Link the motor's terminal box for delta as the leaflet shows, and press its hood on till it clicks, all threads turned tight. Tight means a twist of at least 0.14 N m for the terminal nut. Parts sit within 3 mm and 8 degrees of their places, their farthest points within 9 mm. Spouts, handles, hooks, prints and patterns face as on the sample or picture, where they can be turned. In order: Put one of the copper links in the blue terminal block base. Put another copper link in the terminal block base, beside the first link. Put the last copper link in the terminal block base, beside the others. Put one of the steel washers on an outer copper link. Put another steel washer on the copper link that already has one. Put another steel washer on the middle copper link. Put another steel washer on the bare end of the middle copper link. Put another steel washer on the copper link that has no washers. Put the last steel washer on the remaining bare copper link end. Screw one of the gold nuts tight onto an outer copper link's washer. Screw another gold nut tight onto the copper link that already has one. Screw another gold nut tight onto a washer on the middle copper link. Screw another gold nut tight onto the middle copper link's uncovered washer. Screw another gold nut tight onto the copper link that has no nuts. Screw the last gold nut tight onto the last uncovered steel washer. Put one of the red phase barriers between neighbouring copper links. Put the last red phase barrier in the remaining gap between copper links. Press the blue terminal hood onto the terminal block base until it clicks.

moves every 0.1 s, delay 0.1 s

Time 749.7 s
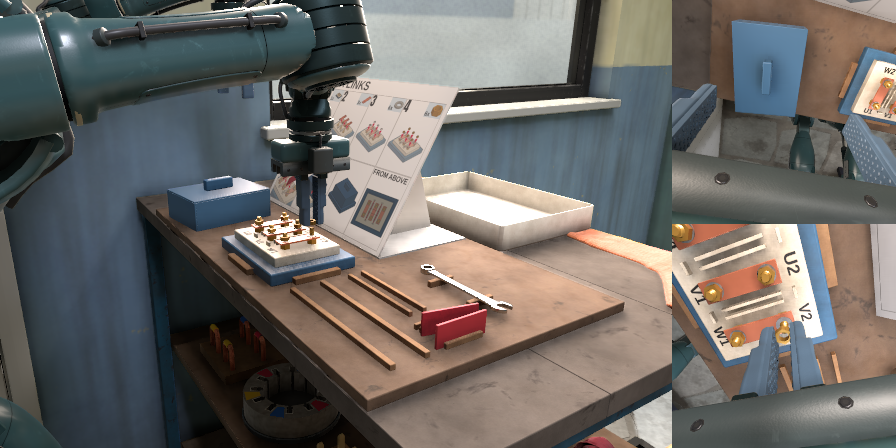C518 R490568462500600500588500547012e497499389 L452525526500600500553500415110e380492521

hold
R501501500
R501503500
R500505500
R500506500
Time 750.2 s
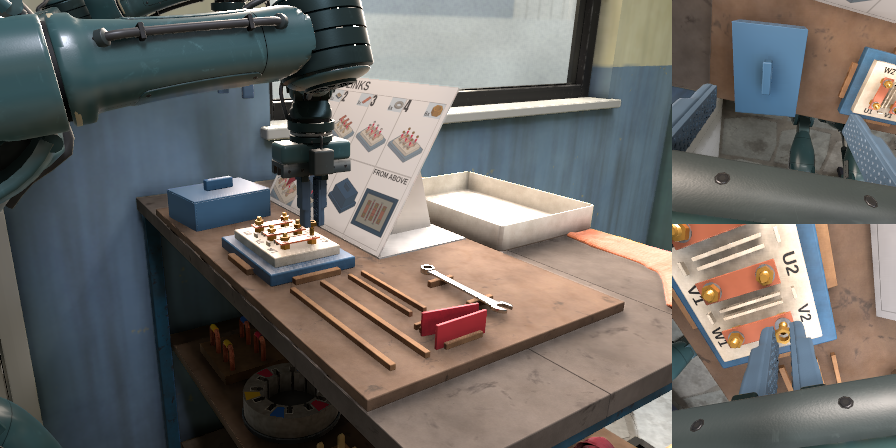C518 R491568462500600500588500547012e497500389 L452525526500600500553500415110e380492521

R500506500
R500506500
R500505500
R500500500
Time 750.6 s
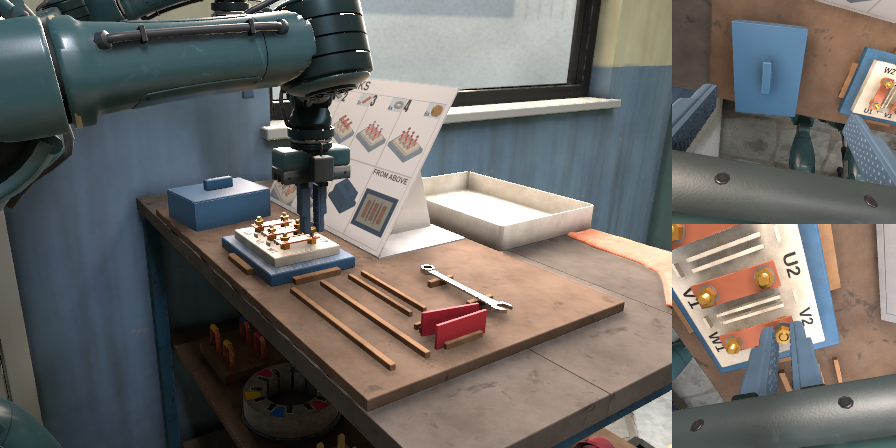C518 R490571462500600500588500547012e497501389 L452525526500600500553500415110e380492521

hold
hold
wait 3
R500500500500502500500
R500500500500511500500
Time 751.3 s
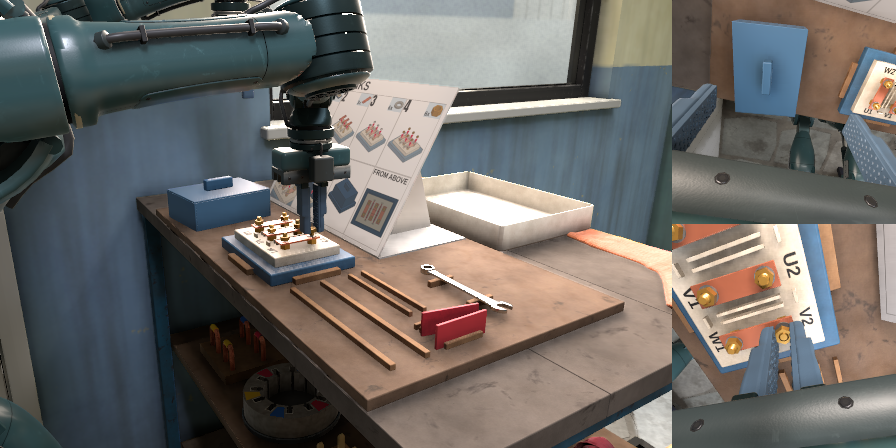C518 R490571462500600500589500546012e497501389 L452525526500600500553500415110e380492521

R500500500500523499500
R500500500500537499500
R500500500500548499500
R500500500500554499500
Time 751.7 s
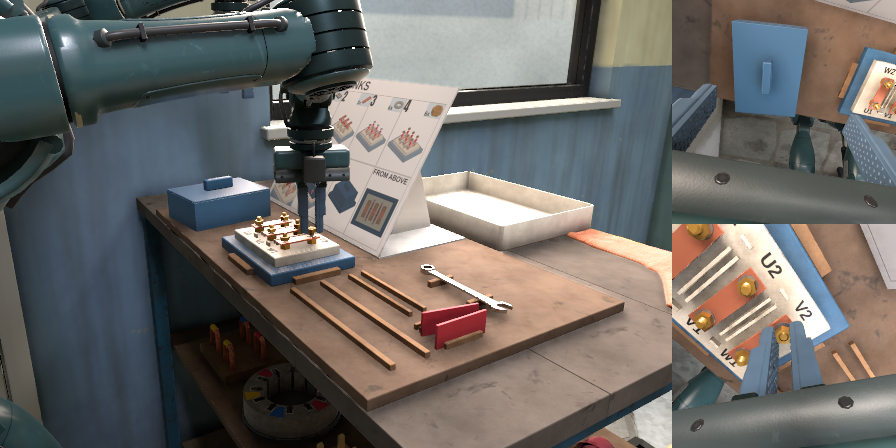C518 R490571462500600500600500499012e497500389 L452525526500600500553500415110e380492521

R501500500500555499500
R501500500500555499500
R501500500500555499500
R501500500500555499500e498493501
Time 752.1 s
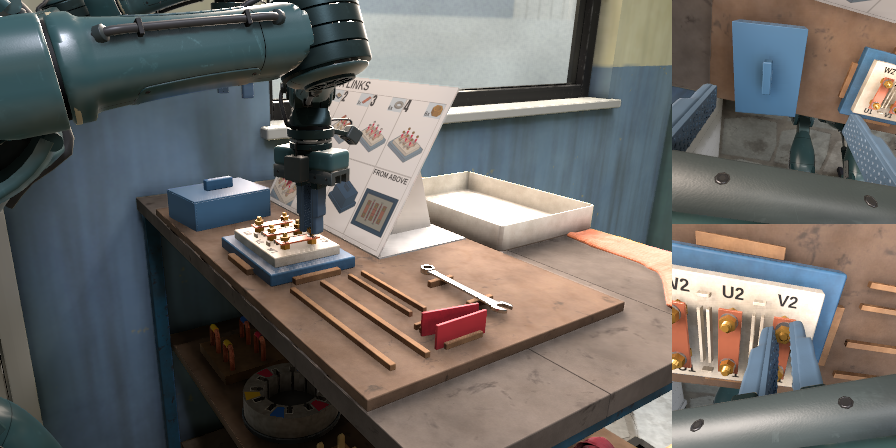C518 R490571462500600500576500435012e496499389 L452525526500600500553500415110e380492521

R501500500500554499500
R501500500500555499500
R501500500500555498500
R501500499500555499500
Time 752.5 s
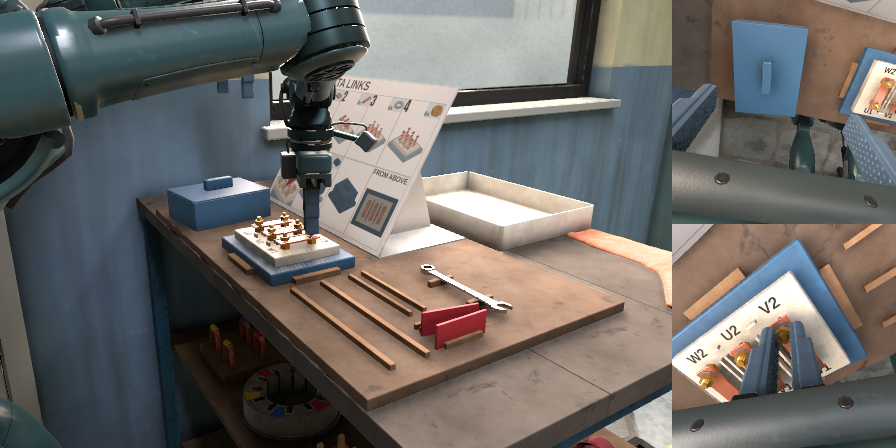C518 R490571462500600500497500400012e496496390 L452525526500600500553500415110e380492521

R502500499500554499500e497491503
R502500499499555499500
R502500499500553499500
R501500499500544499500
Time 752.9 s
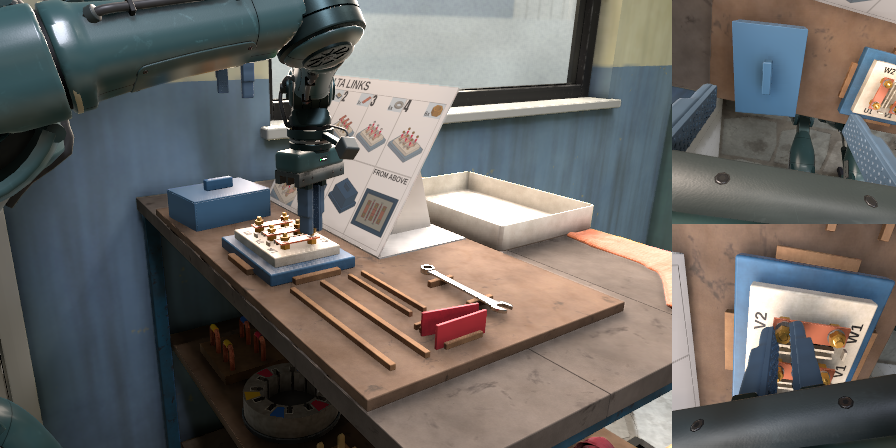C518 R490571462500600500434500425012e495494391 L452525526500600500553500415110e380492521

R501500499499533500510
R501500499500518500507
R501500499500506500500
hold
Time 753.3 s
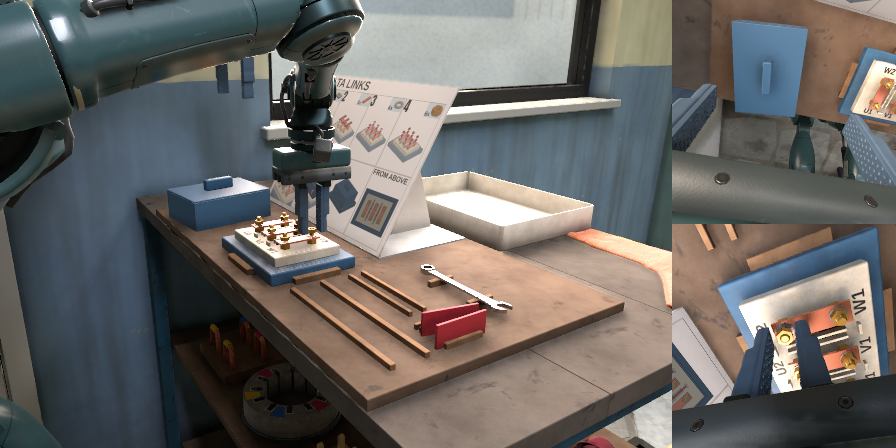C518 R490571462500600500410500457019e494492391 L452525526500600500553500415110e380492521

R500500500500498500500
R499500500500489500500
R499500500500477500500
R500500500500462500500
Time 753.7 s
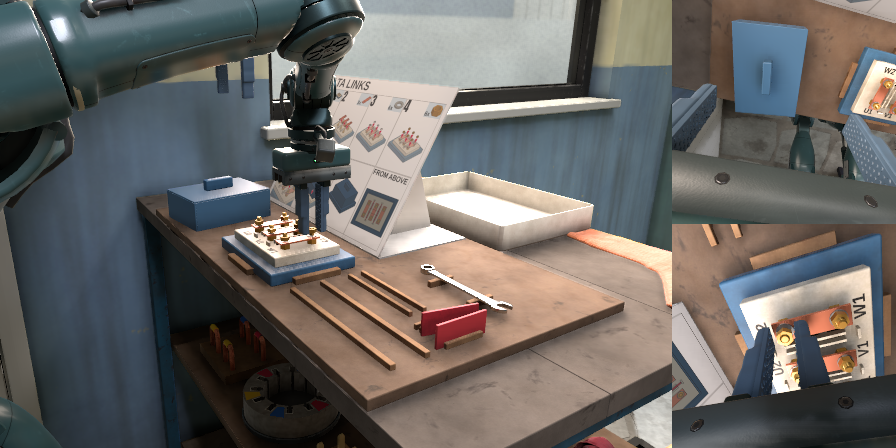C518 R490571462500600500418500443019e494493391 L452525526500600500553500415110e380492521

R500500500500451500500
R500500500500446500500
R500500500500444500500
R500500500499444500500
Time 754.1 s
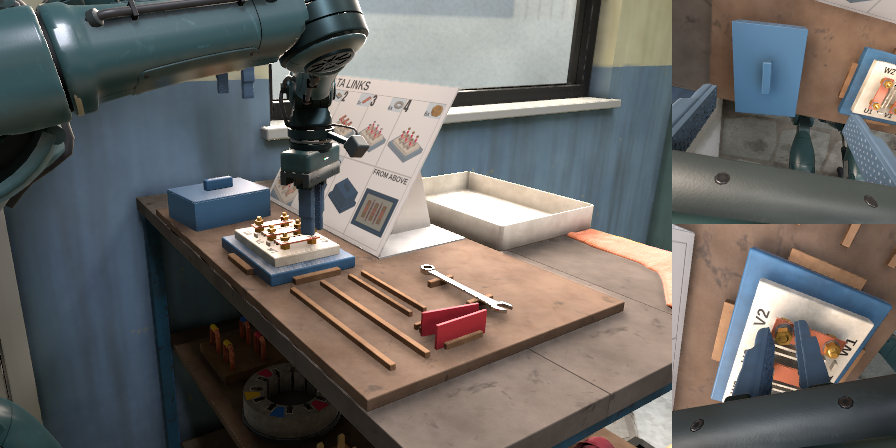C518 R490571462500600500480500402019e496496390 L452525526500600500553500415110e380492521

R500500500499445500500
R500500500500445500500
R500500500500445501500
R500500500500444501500
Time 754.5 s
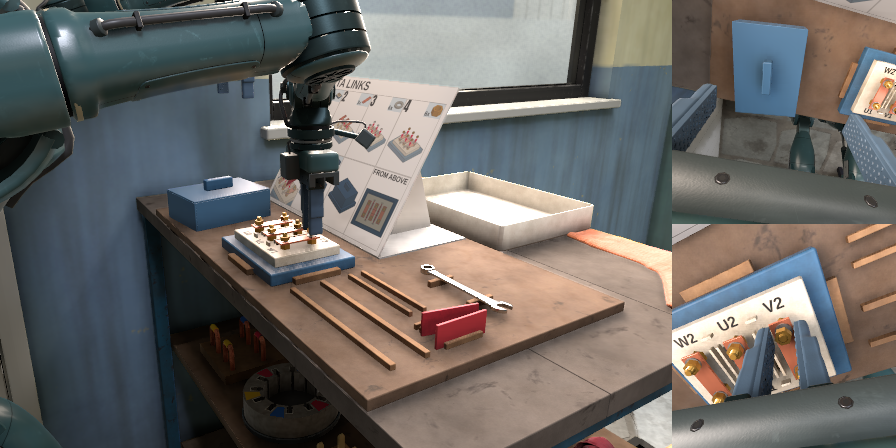C518 R490571462500600499556499417019e496498390 L452525526500600500553500415110e380492521

R500500501500444500500e500502500
R500500500500445500500
R499500500500445500500
R500500500500444500500
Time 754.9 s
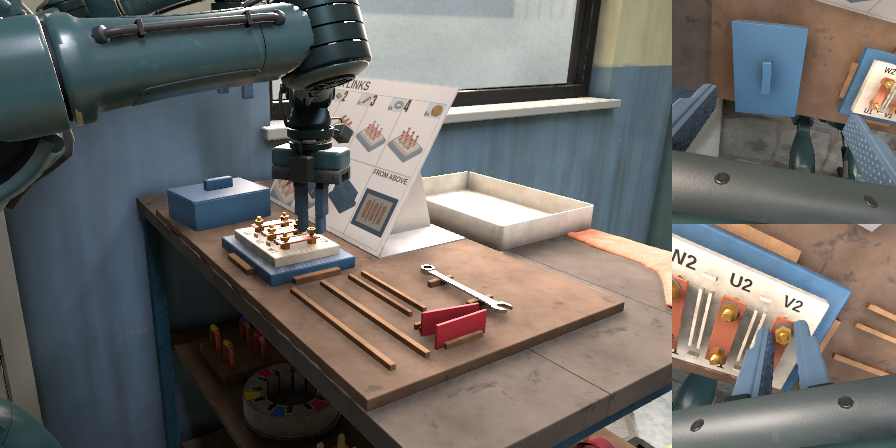C518 R490570462500600500599499483019e497500389 L452525526500600500553500415110e380492521

R500500500500444500500
R500500500500445501500
R500500500500445501500
R500500500500444500500
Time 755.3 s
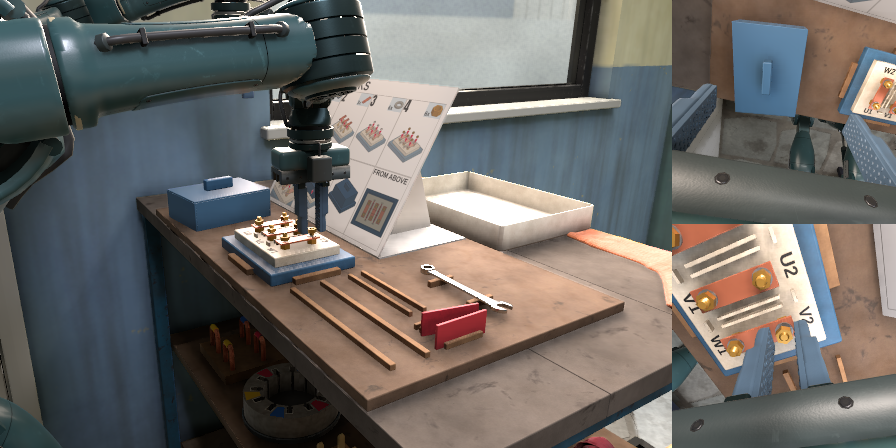C518 R490570462500600500581500559019e497502389 L452525526500600500553500415110e380492521

R500500500500444500500
R500500500500445500500
R500500500500445500500
R500500500500444500500e500500501
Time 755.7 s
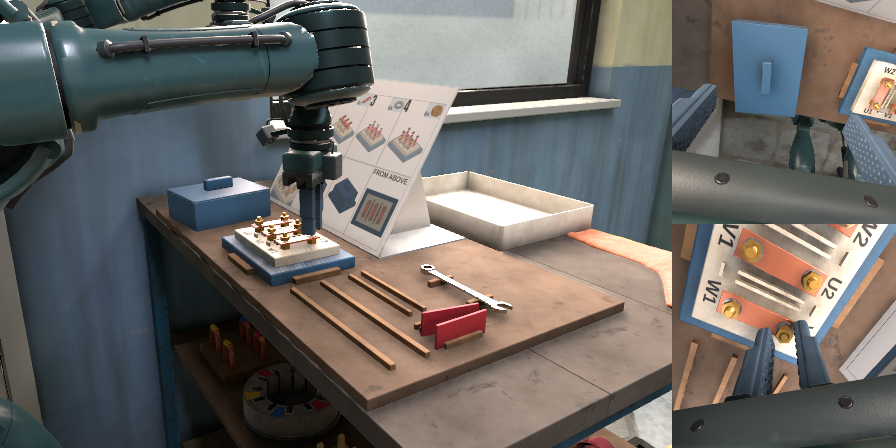C518 R491570462500600500513500599019e498504388 L452525526500600500553500415110e380492521

R500500500500444500500
R500500500500445500500
R499500500499446501500
R500500500499456500500
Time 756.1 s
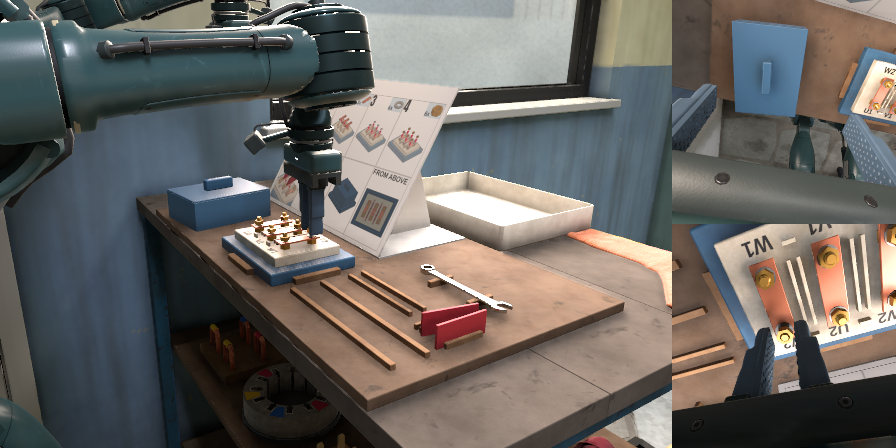C518 R490570462500600500438500578019e498505388 L452525526500600500553500415110e380492521

R500500500500468500500
R500500500500482500500
hold
hold
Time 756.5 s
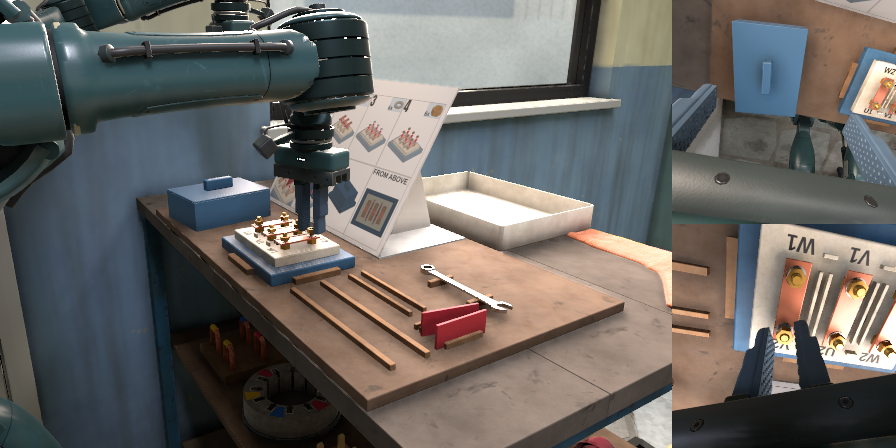C518 R490570462500600500417500556019e498505388 L452525526500600500553500415110e380492521

R500500500500501500489
hold
hold
hold
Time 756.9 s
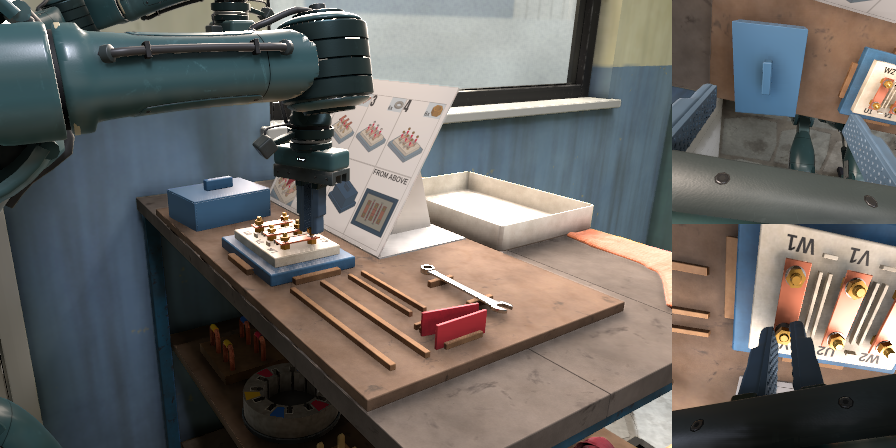C518 R490570462500600500417500556012e498505388 L452525526500600500553500415110e380492521

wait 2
R500500500500511500500
R500500500500524500500
R500500500500538500500
R500500500500549500500
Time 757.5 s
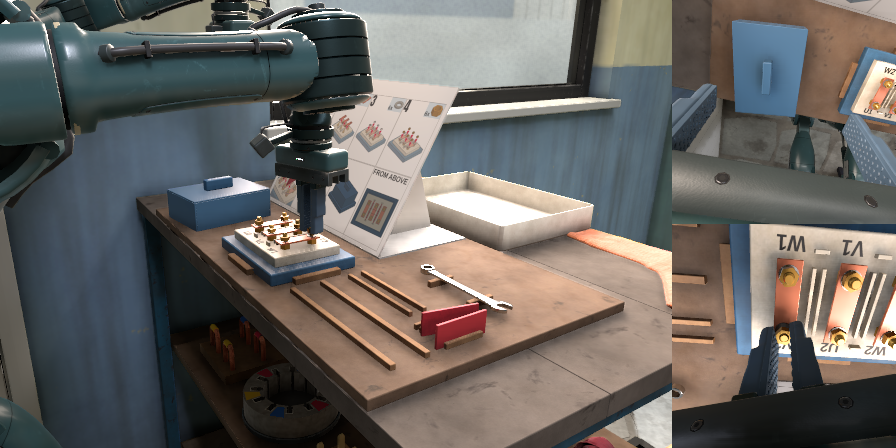C518 R490570462500600500428500569012e498505388 L452525526500600500553500415110e380492521

R500500500500554499500
R501500500500555499500e499494501
R501500500500556499500
R501500500500556499500
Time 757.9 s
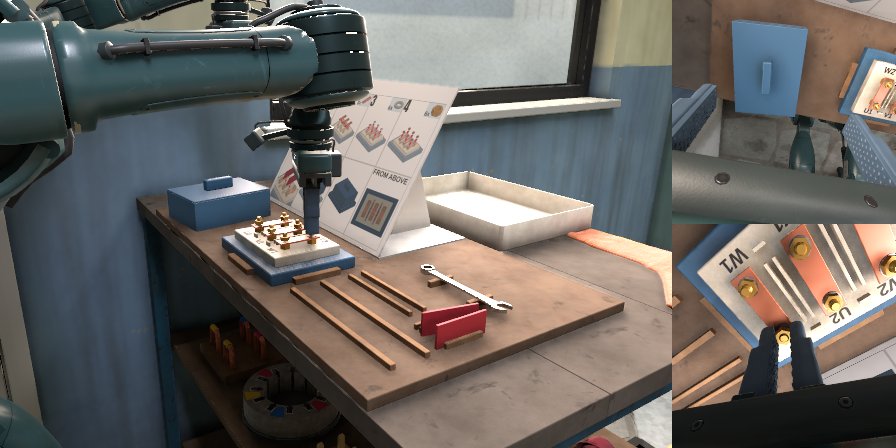C518 R490571462500600500503500600012e497503389 L452525526500600500553500415110e380492521

R501500499500556499500
R501500499500555499500
R501500499500555499500
R501500499500555499500
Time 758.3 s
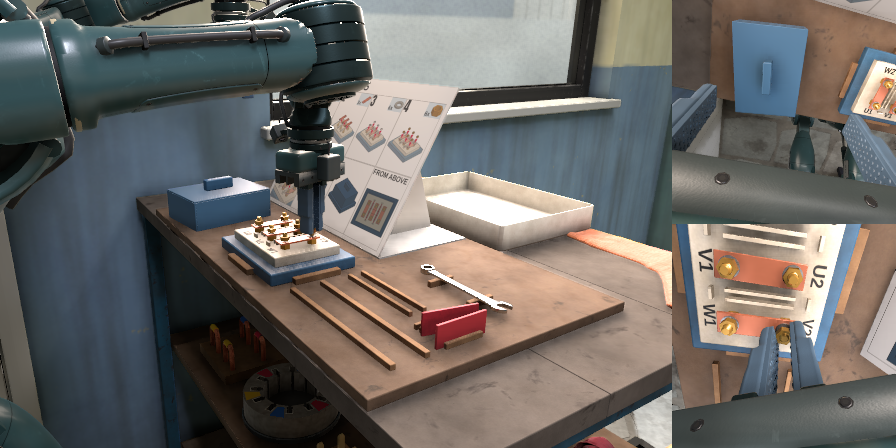C518 R490571462500600500574501567012e497502389 L452525526500600500553500415110e380492521

R501500499500555499500
R501500499500556499500e499492500
R500500499500556499500
R500500499499556499500
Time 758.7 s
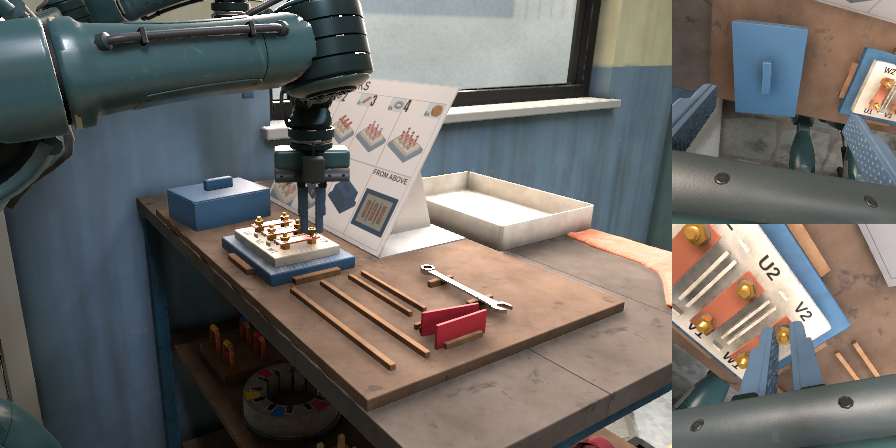C518 R490571462500600500600500493012e497500389 L452525526500600500553500415110e380492521

R500500499499555500500
R500499499499555500500
R500499499499555499500
R500499499499555499500
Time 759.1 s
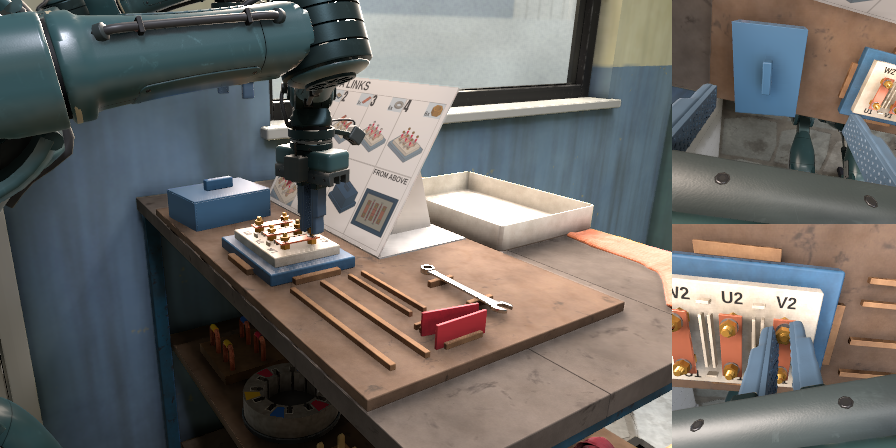C518 R490571462500600500564500423012e496498389 L452525526500600500553500415110e380492521

R500499499499555500500
R500499499500556500500e497490502
R500499499500556500500
R500499499499556500500
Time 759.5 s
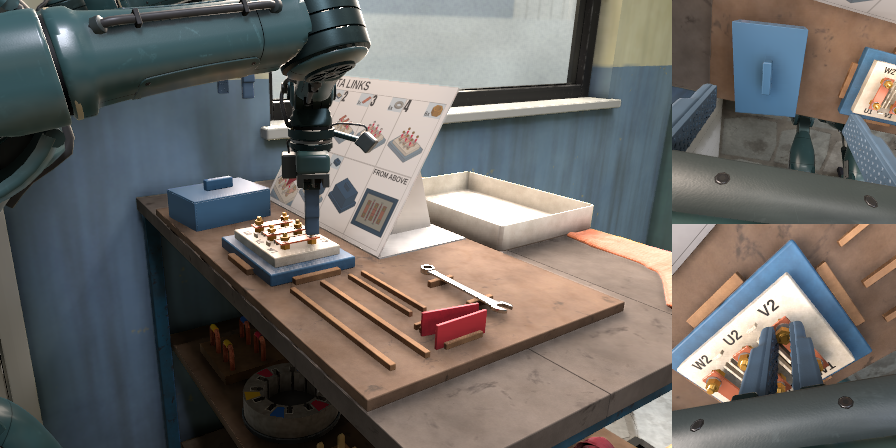C518 R490571462500600500489500401012e495495390 L452525526500600500553500415110e380492521

R500499500499556500500
R500499500500554500500
R500499500500544500500
R501499500500532500510
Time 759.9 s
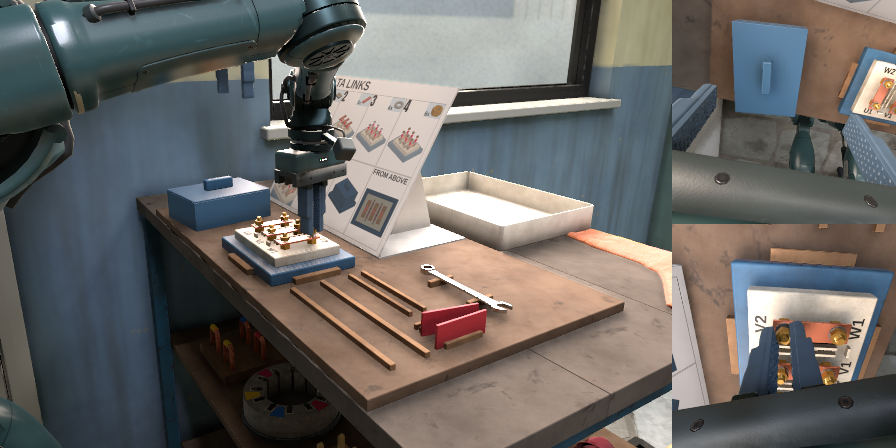C518 R490571462499600500422500437012e494493391 L452525526500600500553500415110e380492521

R501499500500518500507
hold
hold
R499500500500498500500
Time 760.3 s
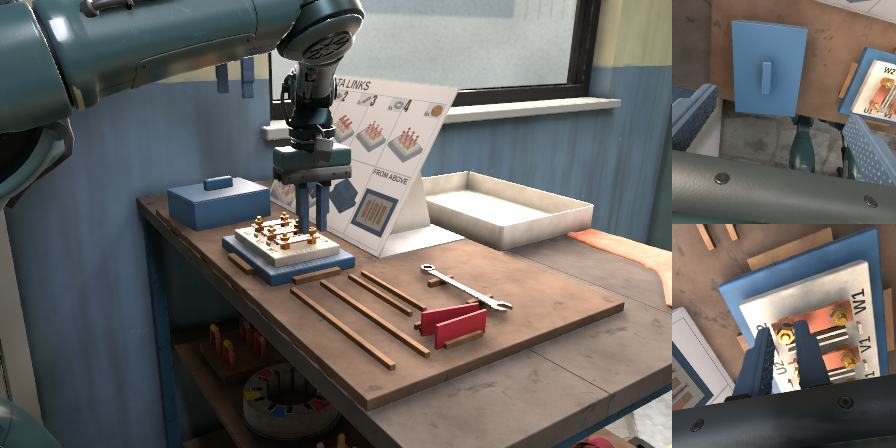C518 R491571462499600500410499456019e494492391 L452525526500600500553500415110e380492521

R499500500500489500500
R500500500500476500500
R501501500500462500500
R500501500500451500500
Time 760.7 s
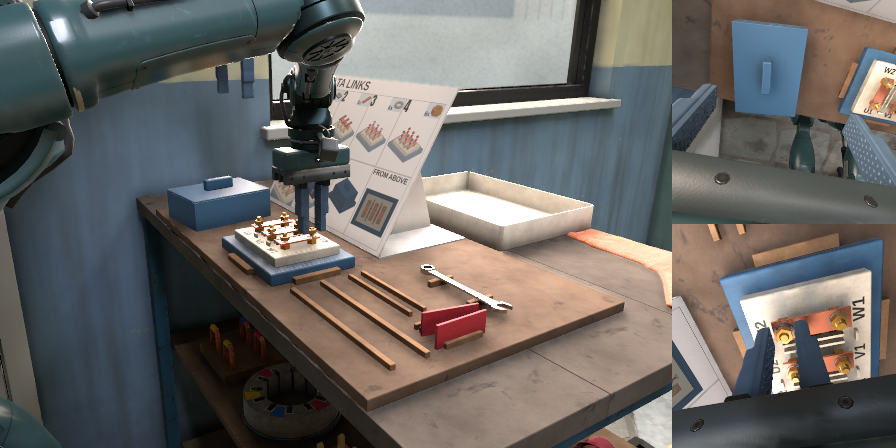C518 R490571462499600500419500441019e494493391 L452525526500600500553500415110e380492521

R500500500500446500500
R500500500500444500500
R500500500500445500500
R499500500500445500500
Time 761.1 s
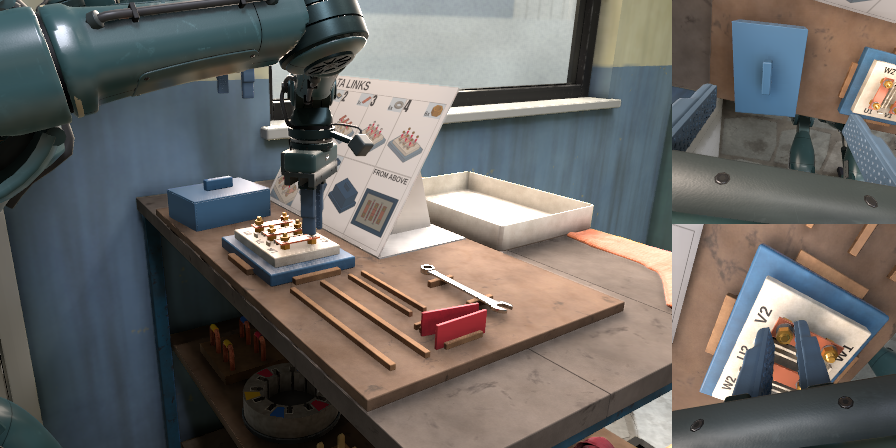C518 R490571462500600500490500400019e496497390 L452525526500600500553500415110e380492521

R500500500500444500500
R500500500500444500500
R500501500500445500500
R500500500500444500500
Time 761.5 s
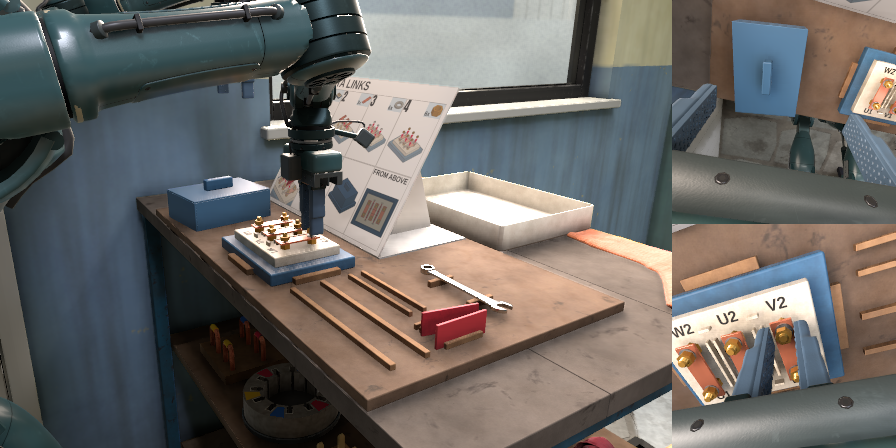C518 R490571462500600500566500425019e496499389 L452525526500600500553500415110e380492521

R500500500500445500500
R500500500500445500500
R500500500500444500500e500501501
R500500500500444501500
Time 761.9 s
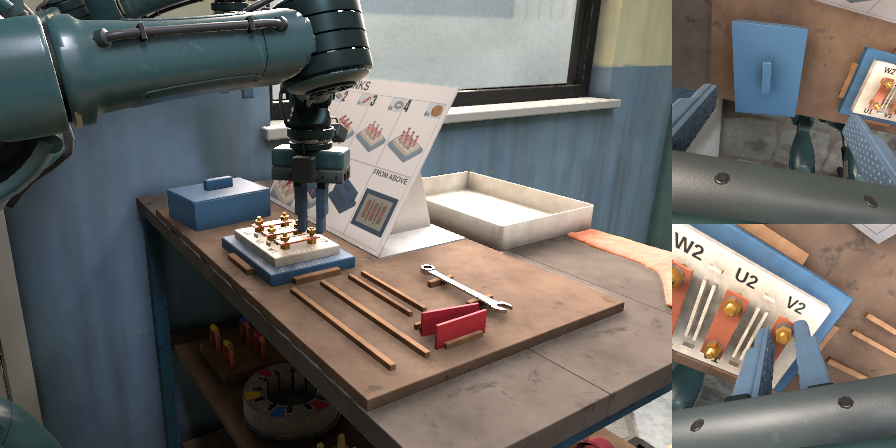C518 R490571462500600500600500494019e497501389 L452525526500600500553500415110e380492521

R500500501500444501500
R501500500500445500500
R500500500500444500500
R500500500500445500500
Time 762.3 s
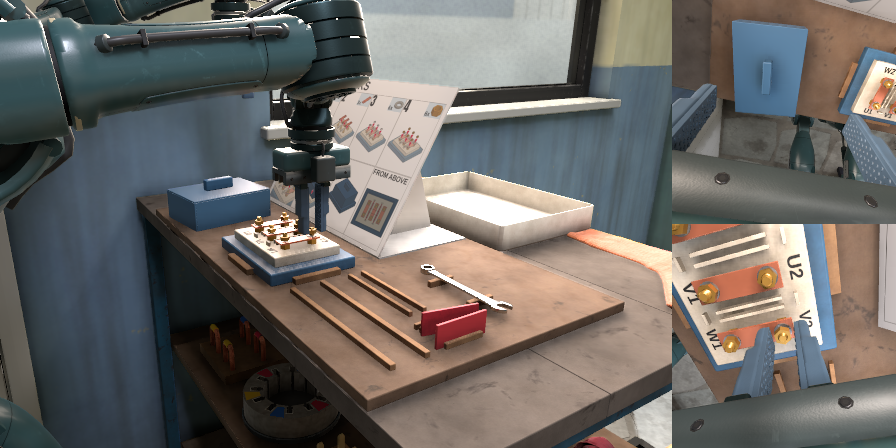C518 R491570462500600500573500568019e497502389 L452525526500600500553500415110e380492521

R500500500500444500500
R500500500500444500500
R500500500500444500500
R500500500500444500500
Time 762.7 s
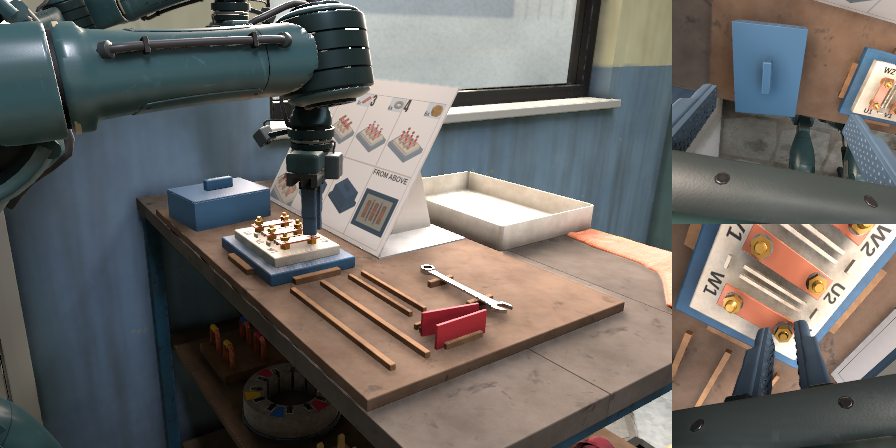C518 R491571462500600500502500600019e498504388 L452525526500600500553500415110e380492521

R500500500500444501500
R500501500499446500500
R500500500500456500500
R499500501500468500500e499497502
